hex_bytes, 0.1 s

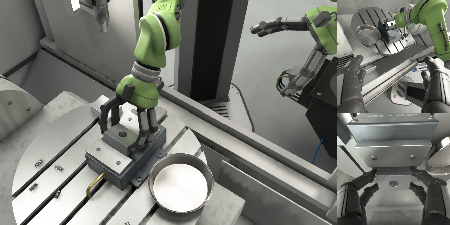R -100 653 456, -34 82 -45, 81 0 -59, 63, tips 18 -40 146, 18 40 146, -18 40 146, -18 -39 146. L 224 488 535, -72 69 1, -34 -36 87, 126, tips 18 74 147, 18 -74 147, -18 -74 147, -18 74 147. Camera 742, 1 78 63, 100 -1 0

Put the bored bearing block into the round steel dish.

7CD8397A78008008009D8800800800800800800800800800800800800800800800800800800000800800800800800800800800800800800800
